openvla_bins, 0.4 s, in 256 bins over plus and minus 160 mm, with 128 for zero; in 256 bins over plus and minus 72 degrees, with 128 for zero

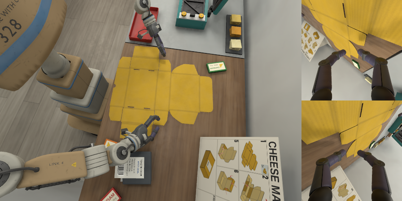R 28 103 659, 58 -29 76, 4 -93 -38, 29, tips 0 -23 146, 0 22 147. L 67 -246 783, 45 80 39, 12 -48 87, 29, tips 0 23 146, 0 -23 147. Base. Camera 724, -2 -33 -94

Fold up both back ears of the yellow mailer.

129 133 157 128 128 128 60 128 128 128 128 128 128 129 137 156 128 128 128 60 128 128 128 128 128 128 128 128 128
